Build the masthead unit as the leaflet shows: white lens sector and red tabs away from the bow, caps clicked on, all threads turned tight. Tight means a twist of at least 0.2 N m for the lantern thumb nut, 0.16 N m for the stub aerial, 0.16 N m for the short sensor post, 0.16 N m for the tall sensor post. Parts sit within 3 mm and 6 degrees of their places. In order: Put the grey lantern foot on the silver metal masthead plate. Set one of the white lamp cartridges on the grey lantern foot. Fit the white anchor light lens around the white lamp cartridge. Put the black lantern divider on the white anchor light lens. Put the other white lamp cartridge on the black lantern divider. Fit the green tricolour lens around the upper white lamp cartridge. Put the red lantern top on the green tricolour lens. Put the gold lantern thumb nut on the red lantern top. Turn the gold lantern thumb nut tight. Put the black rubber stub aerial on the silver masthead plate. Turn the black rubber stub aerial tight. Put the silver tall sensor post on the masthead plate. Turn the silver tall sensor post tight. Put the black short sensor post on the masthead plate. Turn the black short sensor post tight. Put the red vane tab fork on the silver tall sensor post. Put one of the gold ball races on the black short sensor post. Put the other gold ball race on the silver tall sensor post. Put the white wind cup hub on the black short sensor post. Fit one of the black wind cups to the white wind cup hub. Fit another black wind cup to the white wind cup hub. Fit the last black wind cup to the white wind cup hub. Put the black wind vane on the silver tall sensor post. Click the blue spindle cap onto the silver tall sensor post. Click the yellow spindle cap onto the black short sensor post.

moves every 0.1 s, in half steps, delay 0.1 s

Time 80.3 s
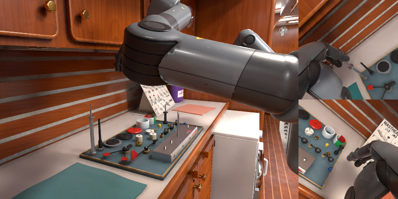C511 R589526513500600500412500547096t517487622i529606624m506607625r482607621e671539476 L490509435500600500588500453096t517513622i529394623m506393625r482393621e501498341

hold
L499502482
L496506450
L492510421
L491512402
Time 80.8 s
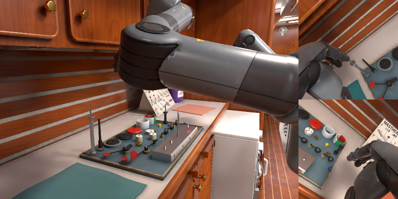C511 R589526514500600500412500547096t517487622i529606624m506607625r482607621e671539476 L490510429499600500588501453096t517513622i529394623m506393625r482393621e500499336

L490512392
L491512391e509514390
L491514391
L492514390
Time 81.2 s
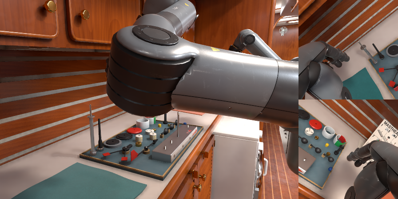C511 R589526513500600500412500547096t517487622i529606624m506607625r482607621e671539476 L488513406499600501588501453096t517513622i529394623m506393625r482393621e500504315

L492514390
L490512390
L490512390e580480379
L490512390
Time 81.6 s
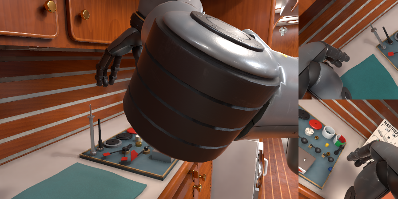C511 R589526513500600500412500547096t517487622i529606624m506607625r482607621e671539476 L486516382499600500588501453096t517513622i529394623m506393625r482393621e509505290

L494512400501500499500
L496510417500500500500
L496508428
L494508425e639414484
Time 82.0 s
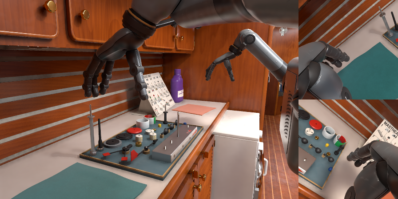C511 R589526513500600500412500547096t517487622i529606624m506607625r482607621e671539477 L485519362499600500588501453096t517513622i529394623m506393625r482393621e536491268

L491510414e623450488
L491508411e600478491
L492508421
L496506448
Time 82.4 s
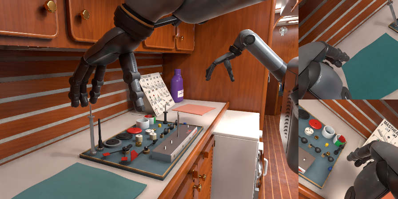C511 R589526513500600500412500547096t517487622i529606624m506607625r482607621e671539476 L483521345499600500588501453096t517513622i529394623m506393625r482393621e562478265

L499502479
hold
hold
hold
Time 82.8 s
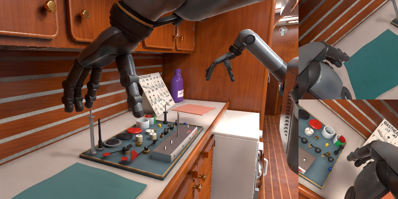C511 R589526513500600500412500547096t517487622i529606624m506607625r482607621e671539476 L483521341499600500588501453096t517513622i529394623m506393625r482393621e569478265

R500494497 L499496499
R501484499e500484500 L499484499e500484500
R500468500e500468500 L500468500e501466501
R500454500e499456501 L500454500e500458500
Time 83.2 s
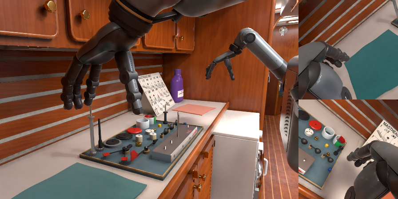C511 R589524513500600500412500547096t517487622i529606624m506607625r482607621e671538477 L482519340500600500588500453096t517513622i529394623m506393625r482393621e568477265

R500448500e497452503 L500448500e499458499
R500450500e499454501 L500450500e499458499
R500456500e500458500 L500458500e500458500
R500460500e500460500 L500460500e500458500
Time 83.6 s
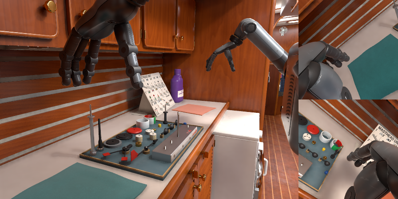C511 R589513513500600500412500547096t517487622i529606624m506607625r482607621e670528477 L483508341499600500588501453096t517513622i529394623m506393625r482393621e568468265

R501460501e501458499 L500460500e501458501
R501460501e500460500 L500460500e500460500
R500466500e501464496 L501468499e503460500
R499482499e503476494 L501482499e503466500
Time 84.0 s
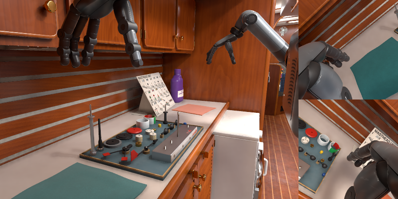C511 R589504513500600500412500547096t517487622i529606624m506607625r482607621e671519477 L483499341499600500588501453096t517513622i529394623m506393625r482393621e568459265

hold
hold
R500500500 L499500501
hold
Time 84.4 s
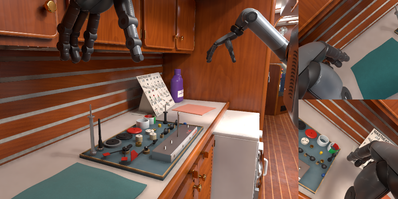C511 R589503513500600500412500547096t517487622i529606623m506607625r482607621e671516476 L483498340500600500588500453096t517513622i529394623m506393625r482393621e569455265

hold
B506500499
B519500496
B535500493
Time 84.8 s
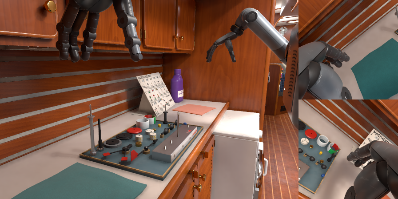C511 R589503513500600500412500547096t517487622i529606623m506607625r482607621e670516477 L482498341499600500588501453096t517513622i529394623m506393625r482393621e567455265

L487504507 B547500490
B551499489
B550499489
B540500492
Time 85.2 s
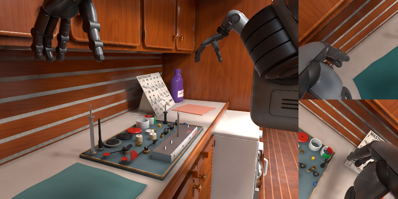C511 R574504525500600500413500549096t517487622i529606623m506607625r482607621e657516484 L462499356500600500587500450096t517513622i529394623m506393625r482393621e550455275

B525500497
hold
hold
hold
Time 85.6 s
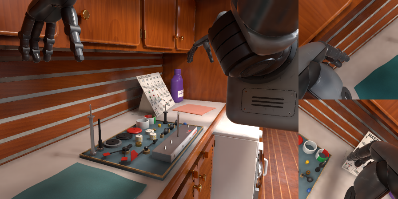C511 R568504529500600499414500550096t517487622i529606623m506607625r482607621e649516489 L454498361500600500586500450096t517513622i529394623m506393625r482393621e537455282

hold
hold
hold
Rm500496500
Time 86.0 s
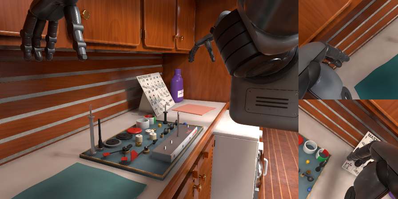C511 R569503529500600500414500550096t517487622i529606623m506607625r482607621e649516489 L455498361500600500586500450096t517513622i529394623m506393625r482393621e538455282

Rm500476498r501485501
Rm500450481r504457493
Ri500499500m500445457r505439466
Rm500466458r503452449
